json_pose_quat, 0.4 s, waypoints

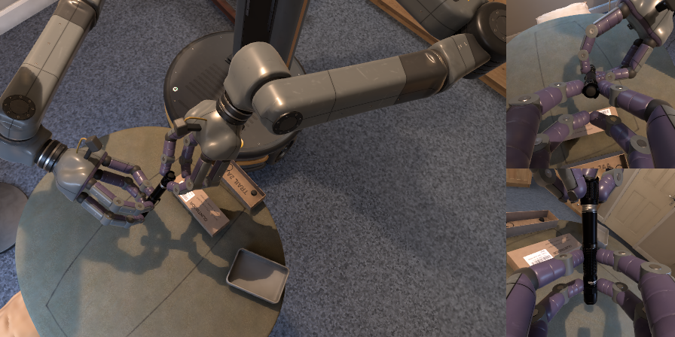R 647 293 100, -31 88 -37, 74 46 49, 11, tips 22 -15 175, 22 15 175, -22 16 175, -22 -18 175. L 568 320 168, 59 -14 -79, -35 -93 -10, 15, tips 22 17 176, 22 -17 176, -22 -9 172, -22 7 172. Camera 731 563 894, -35 -19 -92, -67 74 10
{"right": {"position": [0.647, 0.293, 0.100], "rotation": [0.352, -0.278, -0.780, -0.436], "gripper": 0.011, "thumb": [0.022, -0.015, 0.175], "index": [0.022, 0.015, 0.175], "middle": [-0.022, 0.016, 0.175], "ring": [-0.022, -0.018, 0.175]}, "left": {"position": [0.568, 0.320, 0.168], "rotation": [0.011, 0.929, -0.183, 0.321], "gripper": 0.015, "thumb": [0.022, 0.017, 0.176], "index": [0.022, -0.017, 0.176], "middle": [-0.022, -0.009, 0.172], "ring": [-0.022, 0.007, 0.172]}}

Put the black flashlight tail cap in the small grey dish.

{"right": {"position": [0.647, 0.293, 0.101], "rotation": [0.352, -0.279, -0.780, -0.436], "gripper": 0.000, "thumb": [0.022, 0.010, 0.163], "index": [0.023, -0.020, 0.156], "middle": [-0.021, -0.022, 0.153], "ring": [-0.021, 0.017, 0.157]}, "left": {"position": [0.567, 0.304, 0.170], "rotation": [0.128, 0.932, 0.170, 0.293], "gripper": 0.001, "thumb": [0.022, 0.009, 0.173], "index": [0.022, -0.004, 0.170], "middle": [-0.022, -0.006, 0.171], "ring": [-0.022, 0.004, 0.171]}}
